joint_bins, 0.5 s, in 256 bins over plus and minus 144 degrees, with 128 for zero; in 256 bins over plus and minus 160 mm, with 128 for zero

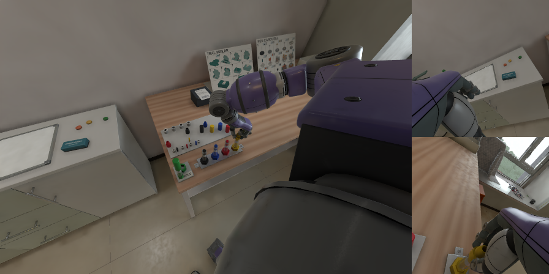R joints 89 78 -102 112 67 -101 169, 287 -448 101, 0 -1 -100, -64 -76 0, 16, tips 14 31 124, 24 62 126, 6 62 125, -10 43 56. L joints 95 60 -38 117 73 -106 44, 447 265 445, 0 0 -100, -100 0 0, 96, tips 15 12 123, 21 -106 124, 4 -106 125, -13 -107 122. Torso joints 497. Base. Head -45 50. Camera 103 -54 578, 45 -45 -77, -71 -71 0

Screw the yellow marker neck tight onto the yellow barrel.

125 135 126 140 106 136 105 76 128 119 129 128 136 129 128 137 129 128 128 130 128 128 128 128 128 128 128 255 128 128 128 128 128 128 128 128 128 128 128 128 128 128 128 128 128 128
